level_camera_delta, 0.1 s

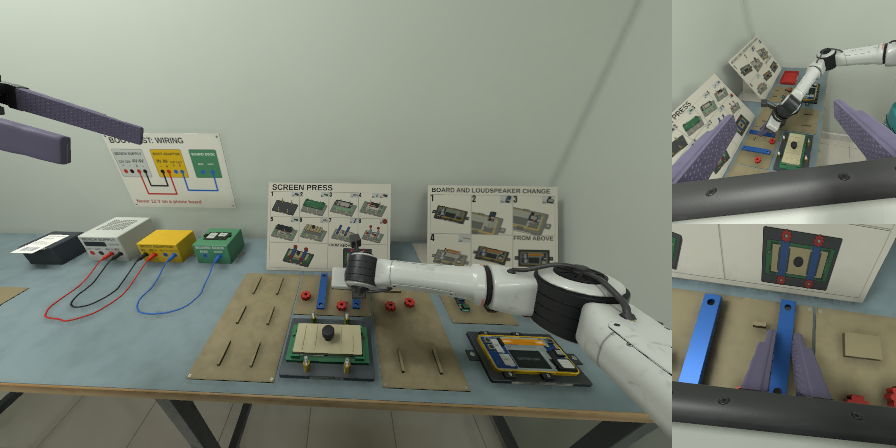R 61 488 503, 4 77 63, 100 0 -6, 21. L -267 36 269, 89 38 24, 27 -3 -96, 128. Base. Camera 507, 0 48 88, 100 0 0

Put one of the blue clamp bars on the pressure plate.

R500487500500500500495 B500500500
